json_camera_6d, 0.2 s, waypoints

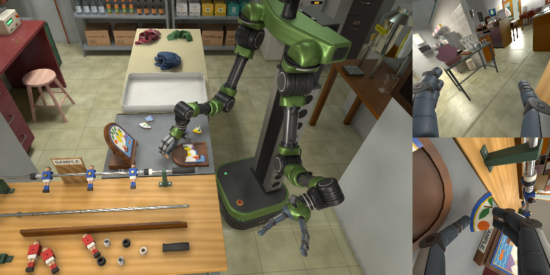R -207 72 1366, -55 83 2, -33 -20 -92, 36, tips 0 -27 145, 12 26 147, -12 26 147. L 241 326 858, -57 68 -47, -71 -13 69, 126, tips 0 75 145, 12 -74 147, -12 -74 147. Base. Camera 1082, 4 -71 -70
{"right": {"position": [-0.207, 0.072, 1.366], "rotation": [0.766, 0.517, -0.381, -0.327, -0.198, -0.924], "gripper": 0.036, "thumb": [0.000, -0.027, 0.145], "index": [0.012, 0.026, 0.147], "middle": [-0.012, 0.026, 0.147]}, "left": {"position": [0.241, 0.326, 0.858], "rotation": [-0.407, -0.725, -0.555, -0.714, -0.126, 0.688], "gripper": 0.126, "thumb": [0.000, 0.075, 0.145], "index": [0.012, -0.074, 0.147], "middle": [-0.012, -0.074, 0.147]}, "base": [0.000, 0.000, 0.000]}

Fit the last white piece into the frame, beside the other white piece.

{"right": {"position": [-0.194, 0.072, 1.366], "rotation": [0.591, 0.397, -0.702, -0.593, -0.376, -0.712], "gripper": 0.021, "thumb": [0.000, -0.021, 0.144], "index": [0.012, 0.021, 0.146], "middle": [-0.012, 0.022, 0.146]}, "left": {"position": [0.241, 0.326, 0.858], "rotation": [-0.407, -0.725, -0.555, -0.715, -0.126, 0.688], "gripper": 0.126, "thumb": [0.000, 0.075, 0.145], "index": [0.012, -0.074, 0.147], "middle": [-0.012, -0.074, 0.147]}, "base": [0.000, 0.000, 0.000]}
